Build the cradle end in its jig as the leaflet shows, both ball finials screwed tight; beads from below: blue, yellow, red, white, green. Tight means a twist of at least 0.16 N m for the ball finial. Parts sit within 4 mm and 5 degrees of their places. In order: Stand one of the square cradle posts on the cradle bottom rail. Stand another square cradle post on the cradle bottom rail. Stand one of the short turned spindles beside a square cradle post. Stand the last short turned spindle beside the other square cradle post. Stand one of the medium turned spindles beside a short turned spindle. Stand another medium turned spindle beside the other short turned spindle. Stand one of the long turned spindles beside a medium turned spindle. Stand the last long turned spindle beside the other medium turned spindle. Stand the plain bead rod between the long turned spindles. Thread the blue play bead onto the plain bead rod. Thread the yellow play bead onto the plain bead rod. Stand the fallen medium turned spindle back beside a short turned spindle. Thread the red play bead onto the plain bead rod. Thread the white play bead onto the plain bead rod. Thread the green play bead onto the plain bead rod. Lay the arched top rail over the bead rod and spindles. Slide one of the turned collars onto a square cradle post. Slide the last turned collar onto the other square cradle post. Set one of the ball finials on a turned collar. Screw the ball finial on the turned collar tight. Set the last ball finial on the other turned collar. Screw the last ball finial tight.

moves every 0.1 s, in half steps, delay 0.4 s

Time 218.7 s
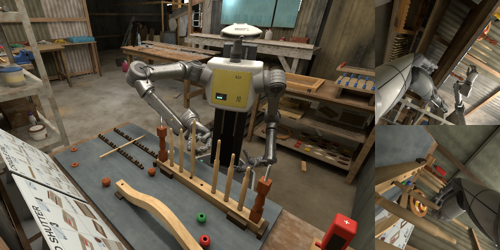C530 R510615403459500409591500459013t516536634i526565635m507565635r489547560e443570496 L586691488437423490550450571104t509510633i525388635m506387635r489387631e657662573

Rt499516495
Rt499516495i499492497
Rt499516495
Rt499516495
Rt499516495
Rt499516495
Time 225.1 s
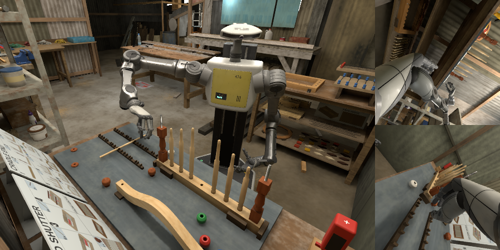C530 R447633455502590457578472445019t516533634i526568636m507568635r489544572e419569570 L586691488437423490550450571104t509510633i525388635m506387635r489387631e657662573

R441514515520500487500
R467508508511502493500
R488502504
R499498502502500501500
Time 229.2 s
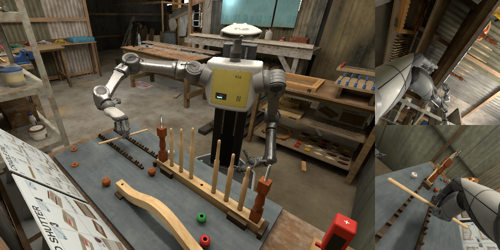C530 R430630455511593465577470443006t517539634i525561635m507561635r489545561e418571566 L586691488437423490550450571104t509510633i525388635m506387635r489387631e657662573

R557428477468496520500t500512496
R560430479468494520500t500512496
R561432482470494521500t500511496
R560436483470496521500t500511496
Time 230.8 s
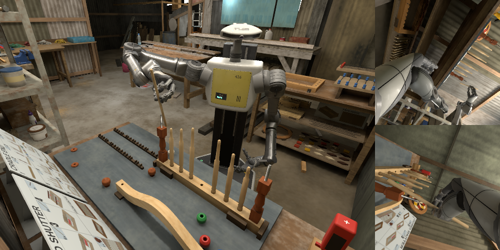C530 R480574436477520405596492475006t517539634i526560636m507561635r489547560e421554562 L586691488437423490550450571104t509510633i525388635m506387635r489387631e657662573

R565540460490506508500t499511496
R563556452495508504500t499511496
R562564449497510501500t499511496
R562570447500510500500t499511497
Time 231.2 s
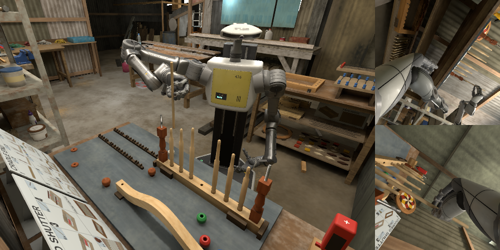C530 R494573431476503403597499476006t517539634i526560636m506561635r489547560e423551546 L586691488437423490550450571104t509510633i525388635m506387635r489387631e657662573

R563572445500510500500t499511497
R562572447500510500500t499511497e554546387
R560570446500510500500t499512496e560546396
R557566446500510500500t499512496e563550407
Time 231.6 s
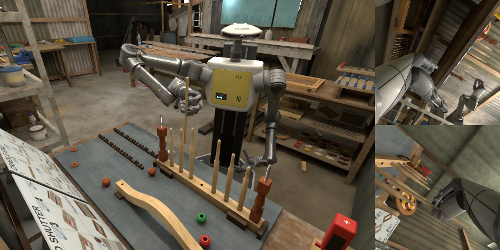C530 R507587420469500405595500469006t517539634i526560636m506561635r489547560e430556520 L586691488437423490550450571104t509510633i525388635m506387635r489387631e657662573

R543558447500508500500t498512496e553548430
R526544448501506498500t498511496e542540451
R506528452t498511496e527526472
R492514457t498511496
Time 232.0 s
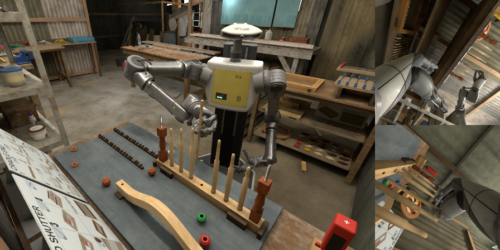C530 R519602407462500408592501462006t517539634i526560636m506561635r489547560e443567497 L586691488437423490550450571104t509510633i525388635m506387635r489387631e656662573

R487506468500500500500t498511497m500496499
R488502481t498511497
R495500492t498511496
Rt498512496
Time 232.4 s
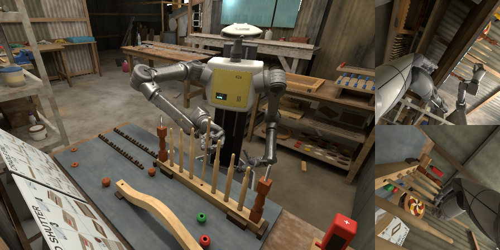C530 R522610396459500409591500459006t517539634i526560636m506561635r489547560e449573489 L586691488437423490550450571104t509510633i525388635m506387635r489387631e657662573

Rt498511496
Rt498511497
Rt498511497
Rt498511497
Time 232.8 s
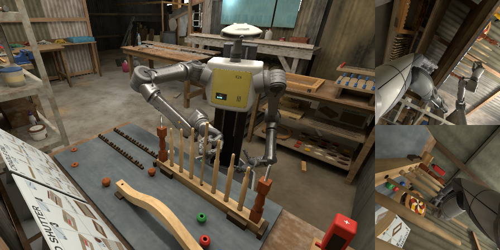C530 R520610393459500409591501459006t517539634i526560636m507561635r489547560e449574489 L586691488437423490550450571104t509510633i525388635m506387635r489387631e657662573

Rt498511496
Rt497511496
Rt497511496m500495498
R499498502499500497500t497511496
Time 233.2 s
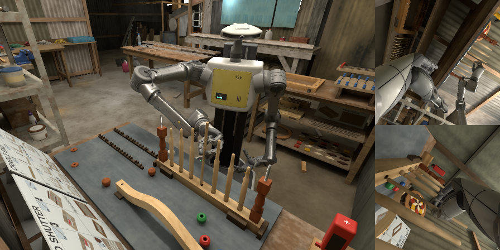C530 R520610393459500409591500459006t517539634i526560636m507561635r489547560e449574489 L586691488437423490550450571104t509510633i525388635m506387635r489387631e657662573

R499500502500500496500t497511496
R501504503t497511496
R501506503t497511496
R501508503498500499500t497511496
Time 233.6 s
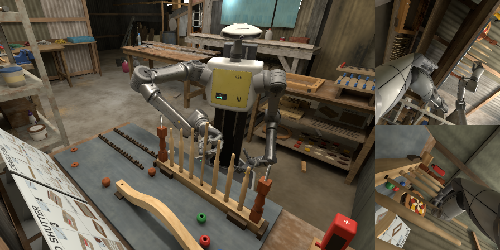C530 R520610393459500409591500459006t517539634i526560636m507561635r489547560e449574489 L586691488437423490550450571104t509510633i525388635m506387635r489387631e657662573

R501508503t497511497
R500510500t497511497
R502510501t497512497
R501510503t497512496
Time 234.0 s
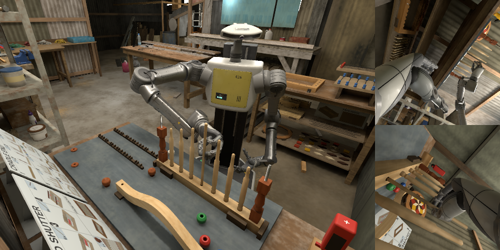C530 R520612394459501409591498459006t517539634i526560636m507561635r489547560e449576489 L586691488437423490550450571104t509510633i525388635m506387635r489387631e657662573

R501510503t497512496e502500497
R501508503t497512496e502498497
R500508500t497511496e501508498
R499510502t497511496
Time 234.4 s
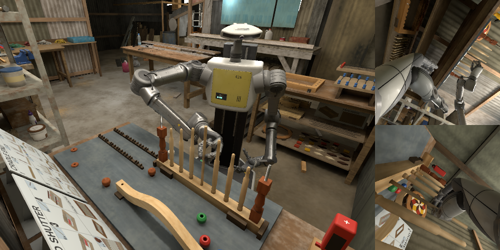C530 R520614393459501409591498459006t517539634i526560636m507561635r489547560e449578489 L586691488437423490550450571104t509510633i525388635m506387635r489387631e657662573

R501508503t497511496
R501508503t497511496
R501508503t497509497i499495498m500497498
Rt499503499i500498499m500499499
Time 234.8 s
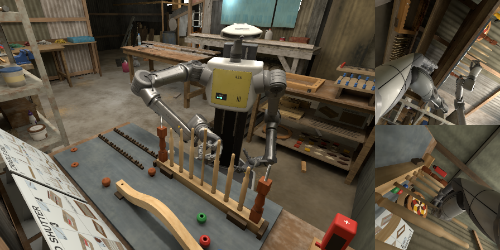C530 R520617393459501409591498459006t517539634i526560636m507561635r489547560e449579489 L586691488437423490550450571104t509510633i525388635m506387635r489387631e657662573

Rt500499500i500501500m500501500
hold
Ri500501500m500501500
Rt500499500i500501500m500501500
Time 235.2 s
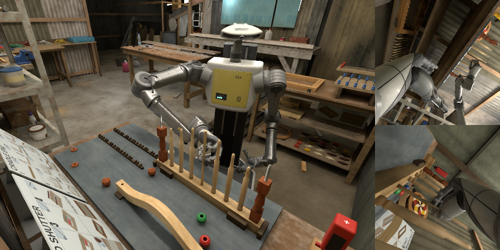C530 R520618394459501409591498459007t517538634i526561636m507561635r489547560e450580489 L586691488437423490550450571104t509510633i525388635m506387635r489387631e657662573

Rt500497500i500503500m500503500
Rt499495500i500506500m500506500r500498503
Rm500505500r500497507
Rt500499500r500497507
Rr500499506
Rr500500504
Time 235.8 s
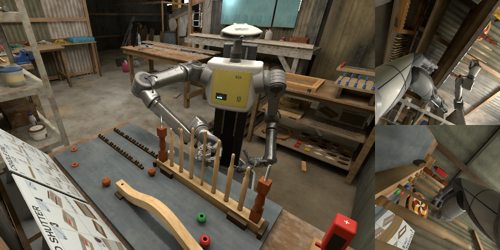C530 R520619394459501409591498459015t516534634i526565636m507565635r489547561e450581489 L586691488437423490550450571104t509510633i525388635m506387635r489387631e657662573

Rr500500503
hold
hold
R504498509
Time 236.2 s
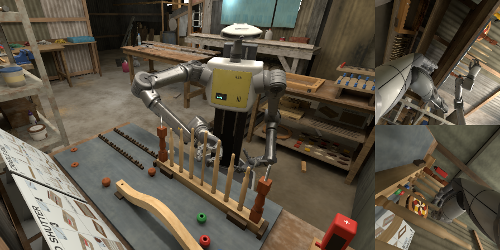C530 R520619394459501409591498459019t516533634i526568636m507568635r489544569e450580489 L586691488437423490550450571104t509510633i525388635m506387635r489387631e657662573

R509496520
R515494536503500499500
R520486543504500498500e497482501
R518460535510502495500
R515436521521504489500t500498500i500502499m500502500
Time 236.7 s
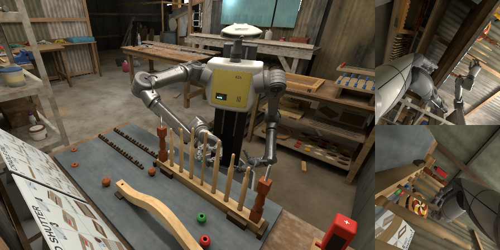C530 R521619395459501409591498459019t516533634i526568636m507568635r489544571e449581489 L586691488437423490550450571104t509510633i525388635m506387635r489387631e657662573

R512414507528504485500t499495500i500505499m500505500e503408511
R507398500531504484500t499491500i500509500m500508500e504386519
R507394497534504483500t498490500i500510500m500510500e509380527
R505394496535504482500t499491500i500509500m500509500e514380535
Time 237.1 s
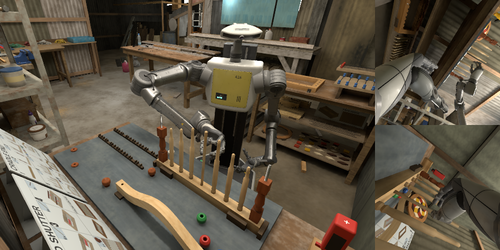C530 R524613402458508410591498458019t516533634i526568636m507568635r489544571e449572490 L586691488437423490550450571104t509510633i525388635m506387635r489387631e657662573

R500402493535504482500e518386539
R491412492535504482500e523394543
R479434489535504482500e523408543
R465452485535504482500e524420541
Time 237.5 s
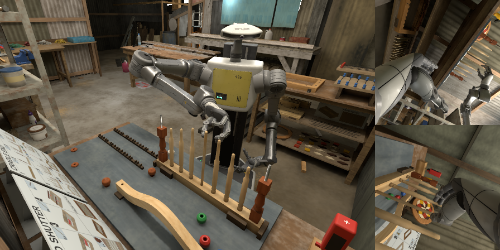C530 R526593402458534416589498455039t514523634i526578635m507578635r489544571e451547495 L586691488437423490550450571104t509510633i525388635m506387635r489387631e656662573

R451472481536502480500e527430536
R440486479533502481500
R436492479531504481500e528462513
R438496478529504483500e505502492
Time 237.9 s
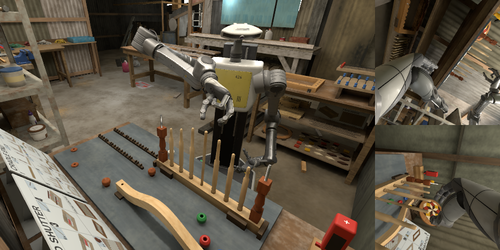C530 R523577400462560430588498452046t514520634i526582635m507582635r489544571e456526505 L586691488437423490550450571104t509510633i525388635m506387635r489387631e657662573

R440500479534502483500
R436504479536502485500
R437504480534500483500
R440502479532500482500
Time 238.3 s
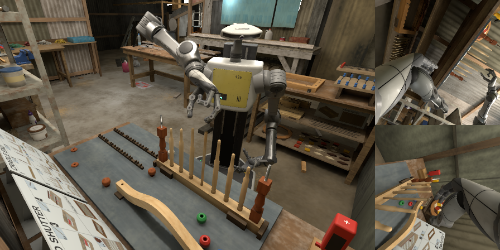C530 R510575395472580447587497450046t514520634i526582635m507582635r489544571e460519508 L586691488437423490550450571104t509510633i525388635m506387635r489387631e657662573

R451500484527502486500
R469500490517502492500
R485498498509500496500
R494498501
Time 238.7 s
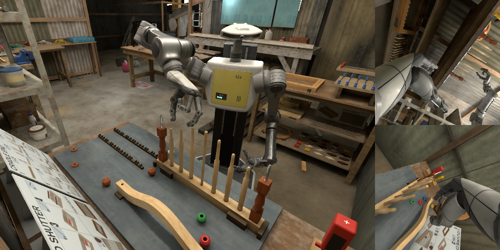C530 R497576391483594469586499449046t514520634i526582635m507582635r489544571e457531499 L586691488437423490550450571104t509510633i525388635m506387635r489387631e657662573

hold
hold
hold
B505503503
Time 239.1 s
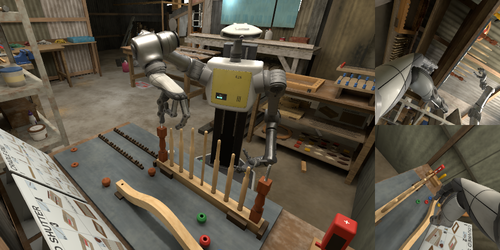C530 R491577389489598481586500449046t514520634i526582635m507582635r489544571e459535494 L586691488437423490550450571104t509510633i525388635m506387635r489387631e657662573

B515508509
B527515515
B538522521
B546527526
